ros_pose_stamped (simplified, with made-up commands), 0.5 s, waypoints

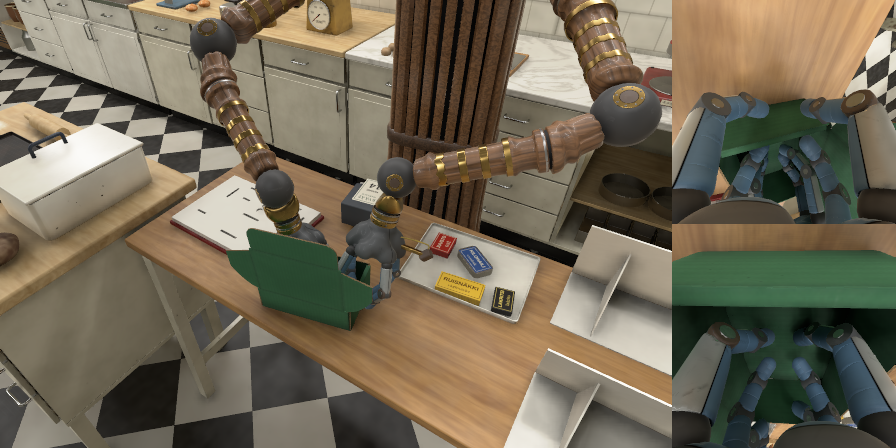R 685 -107 27, 4 28 -96, -75 64 16, 40, tips 0 -30 179, 29 0 179, 0 29 179, -29 0 179. L 684 17 71, 33 -14 -93, 66 75 12, 66, tips 0 42 177, 39 0 177, 0 -43 177, -34 9 169. Base. Camera 1334 275 863, -69 -33 -65, -41 91 -3
right_pose: {position: {x: 0.6854, y: -0.1071, z: 0.0271}, orientation: {x: -0.405, y: 0.903, z: 0.120, w: 0.075}}
right_gripper: {position: 0.0400}
right_thumb: {thumb_x: 0.0000, thumb_y: -0.0301, thumb_z: 0.1792}
right_index: {index_x: 0.0295, index_y: 0.0001, index_z: 0.1786}
right_middle: {middle_x: 0.0003, middle_y: 0.0295, middle_z: 0.1787}
right_ring: {ring_x: -0.0294, ring_y: -0.0002, ring_z: 0.1787}
left_pose: {position: {x: 0.6838, y: 0.0170, z: 0.0705}, orientation: {x: 0.357, y: 0.916, z: -0.006, w: 0.184}}
left_gripper: {position: 0.0656}
left_thumb: {thumb_x: 0.0000, thumb_y: 0.0418, thumb_z: 0.1772}
left_index: {index_x: 0.0393, index_y: -0.0001, index_z: 0.1767}
left_middle: {middle_x: 0.0001, middle_y: -0.0434, middle_z: 0.1769}
left_ring: {ring_x: -0.0339, ring_y: 0.0088, ring_z: 0.1686}
base: {forward: 0.0000, left: 0.0000, turn_left: 0.000}

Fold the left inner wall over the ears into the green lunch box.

right_pose: {position: {x: 0.6844, y: -0.1108, z: 0.0170}, orientation: {x: -0.405, y: 0.903, z: 0.121, w: 0.075}}
right_gripper: {position: 0.0405}
right_thumb: {thumb_x: 0.0000, thumb_y: -0.0301, thumb_z: 0.1793}
right_index: {index_x: 0.0655, index_y: -0.0089, index_z: 0.1867}
right_middle: {middle_x: 0.0002, middle_y: 0.0299, middle_z: 0.1788}
right_ring: {ring_x: -0.0297, ring_y: -0.0002, ring_z: 0.1788}
left_pose: {position: {x: 0.6786, y: 0.0141, z: 0.0472}, orientation: {x: 0.357, y: 0.922, z: -0.031, w: 0.147}}
left_gripper: {position: 0.0477}
left_thumb: {thumb_x: 0.0000, thumb_y: 0.0336, thumb_z: 0.1752}
left_index: {index_x: 0.0281, index_y: -0.0001, index_z: 0.1736}
left_middle: {middle_x: 0.0001, middle_y: -0.0323, middle_z: 0.1743}
left_ring: {ring_x: -0.0282, ring_y: 0.0000, ring_z: 0.1743}
